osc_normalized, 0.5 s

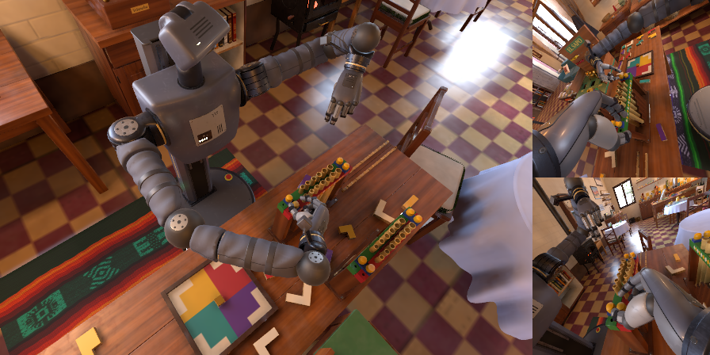R 506 32 1032, -84 13 -53, 13 99 3, 14, tips 15 26 124, 15 68 126, 7 44 73, -10 41 65, -21 39 59. L 380 281 1121, 2 -2 -100, -49 87 -2, 25, tips 15 -27 124, 24 -67 125, 6 -67 126, -10 -40 66, -22 -38 59. Base. Camera 685 -312 1730, -36 40 -84, 65 75 8

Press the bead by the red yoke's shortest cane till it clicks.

[0.000, -0.003, 0.151, 0.000, 0.000, 0.000, 0.70, 0.000, 0.000, 0.000, 0.000, 0.000, 0.000, 0.000, 0.000, 0.000, 0.000, -0.007, 0.003, 0.000, 0.000, 0.000, 0.000, 0.000, 0.000, 0.000, 0.000, 0.000, 0.48, 0.000, 0.000, 0.000, 0.000, 0.000, 0.000, 0.000, 0.000, 0.000, 0.000, 0.000, 0.000, 0.000, 0.000, 0.000, 0.000, 0.000, 0.000]
